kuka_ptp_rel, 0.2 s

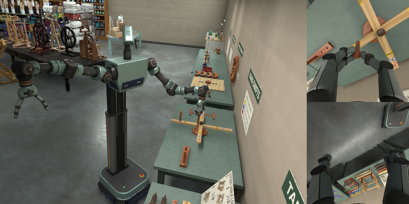R joints -16 113 23 -66 104 30, 262 -811 595, 0 0 -100, 0 100 0, 126, tips 0 -75 146, 12 74 147, -12 74 147. L joints 27 30 83 29 -110 -102, 530 433 251, 1 0 -100, 13 99 0, 10, tips 0 13 145, 12 -13 146, -12 -15 146. Torso joints 881. Base. Camera 1410 -1097 1170, -62 65 -43, 71 71 5

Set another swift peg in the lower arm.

R: PTP_REL {A1 0.15, A2 -0.01, A3 0.15, A4 -0.12, A5 0.00, A6 0.10}
L: PTP_REL {A1 -1.60, A2 6.99, A3 -1.89, A4 6.44, A5 2.58, A6 -0.71}
L: GRIP(0.0)
